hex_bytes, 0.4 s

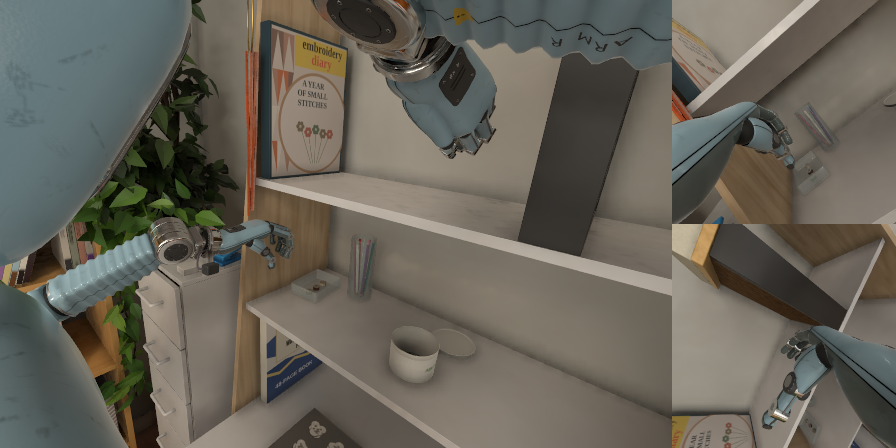R 109 -46 427, -31 -6 95, 85 42 30, 108, tips 16 23 126, 25 155 127, 7 155 127, -11 156 122, -28 156 103. L -123 309 704, 33 89 33, -63 46 -62, 25, tips 16 -68 126, 25 -110 127, 6 -110 127, -11 -111 122, -28 -114 106. Camera 478, 2 29 96, 100 -6 0

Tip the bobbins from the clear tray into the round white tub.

80080080080080080000080080080080080080080080080080080080080080080070767DC2078653C92BC52800800800800800800800800800800800800800800800
